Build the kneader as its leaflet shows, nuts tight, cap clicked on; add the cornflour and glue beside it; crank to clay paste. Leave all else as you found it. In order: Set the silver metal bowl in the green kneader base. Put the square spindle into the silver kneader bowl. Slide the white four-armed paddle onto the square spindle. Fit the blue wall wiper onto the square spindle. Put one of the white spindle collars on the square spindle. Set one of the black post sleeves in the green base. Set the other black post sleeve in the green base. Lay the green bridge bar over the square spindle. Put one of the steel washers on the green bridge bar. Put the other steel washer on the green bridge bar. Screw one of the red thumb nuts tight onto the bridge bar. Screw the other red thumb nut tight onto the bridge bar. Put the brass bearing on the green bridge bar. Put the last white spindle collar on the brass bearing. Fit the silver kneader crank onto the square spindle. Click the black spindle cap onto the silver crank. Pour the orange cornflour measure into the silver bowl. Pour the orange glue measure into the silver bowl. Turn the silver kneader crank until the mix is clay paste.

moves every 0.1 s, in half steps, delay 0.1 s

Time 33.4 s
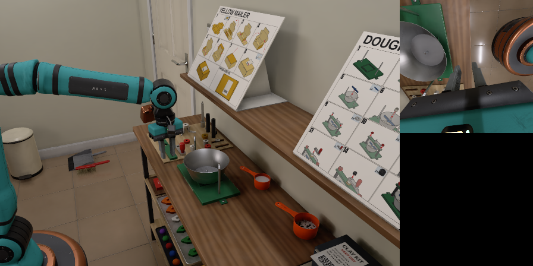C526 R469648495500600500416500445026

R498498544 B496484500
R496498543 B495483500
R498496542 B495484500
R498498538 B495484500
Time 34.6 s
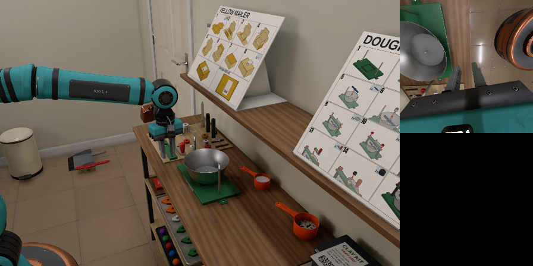C526 R469648495500600500416500446026

R497498530 B497488500
R499498530 B497488500
R497498528 B497489500
R499498526 B497489500
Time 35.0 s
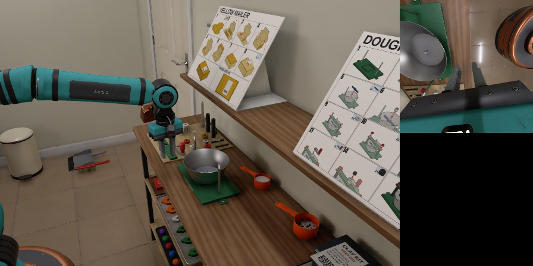C526 R469648495500600500416500446026

R499498526 B497490500
R498498524 B497490500
R498496522 B498491500
R498498522 B498492500
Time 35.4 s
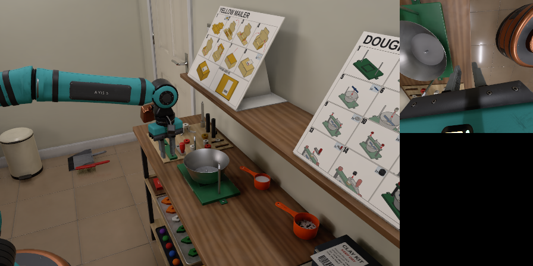C526 R469648495500600500416500446026

R498498520 B498492500
R498498518 B498492500
R498498516 B498493500
R497498514 B498494500
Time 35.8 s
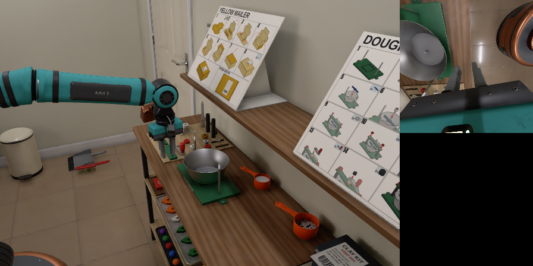C526 R469648495500600500416500446026

R497498514 B498495500
R497496512 B499495500
R499498512 B499496500
R499498510 B499496500
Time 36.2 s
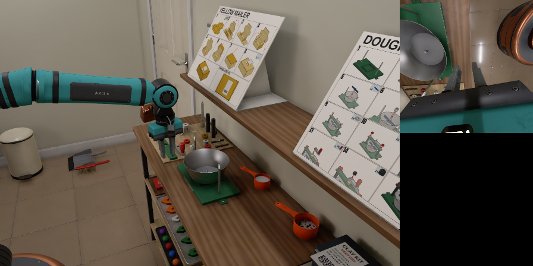C526 R469648496500600500416500446026

R499498508 B499497500
B499497500
R498496504
hold
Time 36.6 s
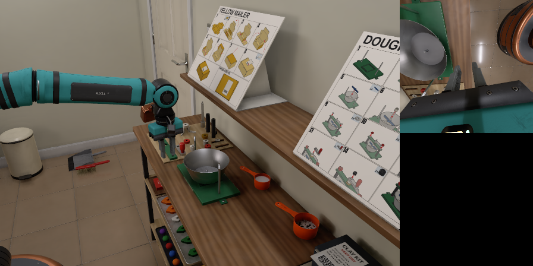C526 R469648496500600500416500446026

hold
R498498500
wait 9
R500498496
hold
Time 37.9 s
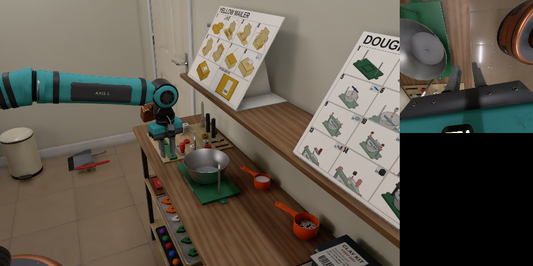C526 R469648496500600500416500446026

hold
hold
hold
R497500514500494496508
R497500532499488494500
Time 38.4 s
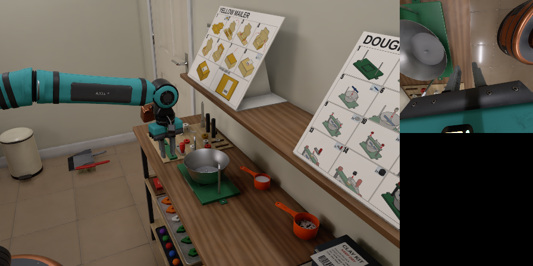C526 R469648496500600500416500445029

R494502563499478488500
R493504591500470482500
R491506617498460476500
R491506636497454472500
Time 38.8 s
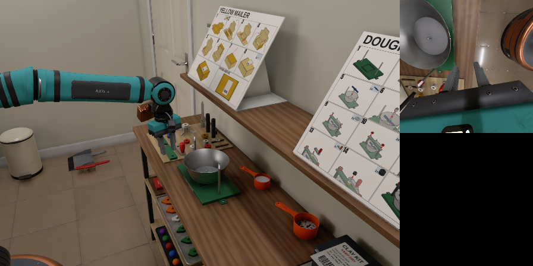C526 R468649509509600500426507433034

R490506646495450470500
R490506648493450471500
R490506648491450471500
R490506648489450469500
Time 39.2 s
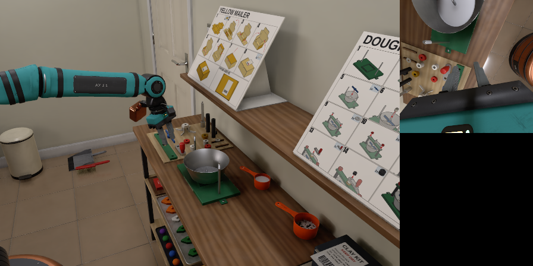C526 R467651533525597501449514415034

R490506648487452469500
R488506648485452469500
R490506648483452470500
R490504646481454470500
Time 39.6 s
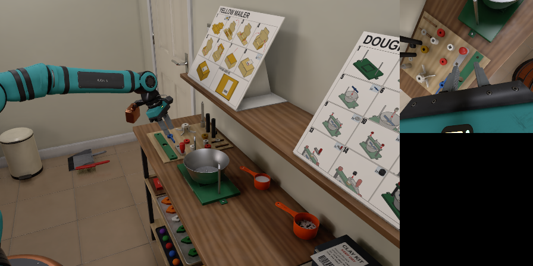C526 R465652558541591502477512403034

R491502637479458472500
R490502624481462474500
R491500597484470479500
R494500567488478485500
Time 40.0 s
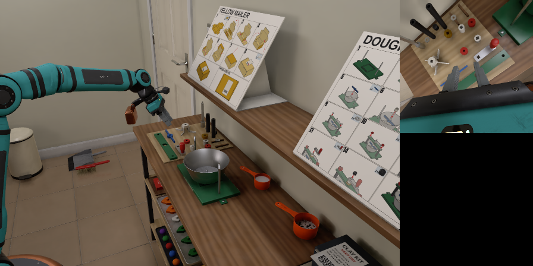C526 R463653579554584503501503400034

R498498536
hold
hold
R498496498
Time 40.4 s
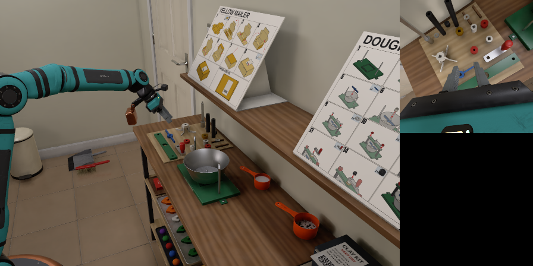C526 R463653584557582503506500400034

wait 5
R500496496
hold
hold
hold
hold
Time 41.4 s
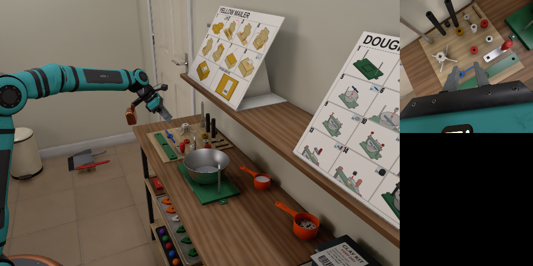C526 R463653584557582503506500400034

R507496507500498500500
R518498518500494500500
R534500539500488500500
R550502555500482500500
R564504574502478500500
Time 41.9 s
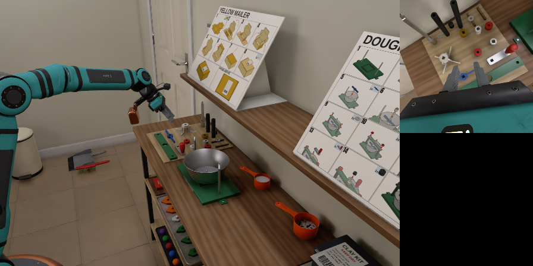C526 R467654589556582506511499401034

R577502587502474500500
R582504594502472500500
R584502594502472498500
R577502587502474498500
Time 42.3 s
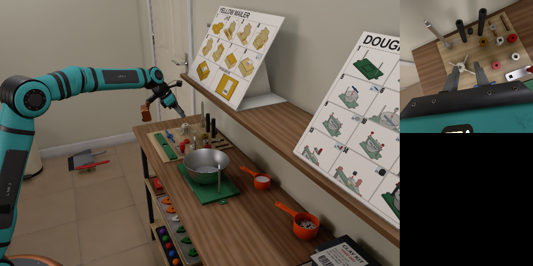C526 R480655604554583515526500403034

R568502578502476498500
R552500559502480498500
R538500542502486498500
R520496522
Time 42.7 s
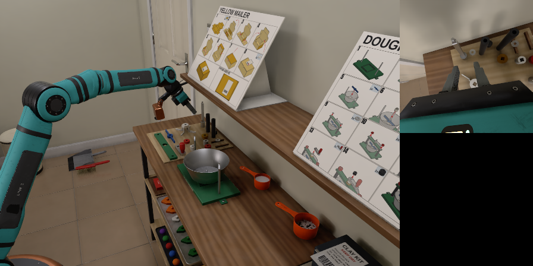C526 R490656616553582521537500407034

R509496509
hold
hold
hold
hold
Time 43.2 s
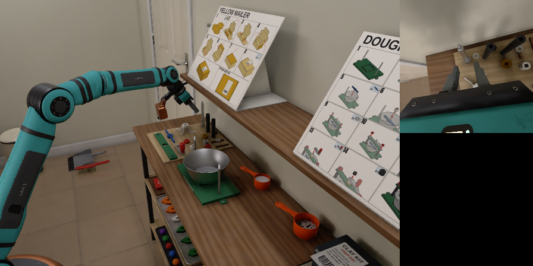C526 R491656617553582522538500408034

hold
R502508498500498500500
R506518501500496500500
R523524508
R538522514500496500500
R544514516
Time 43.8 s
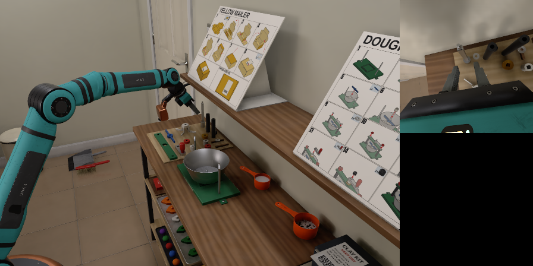C526 R493659618553582523540500408034

R540508516
R531500513
R525498510
R517498504
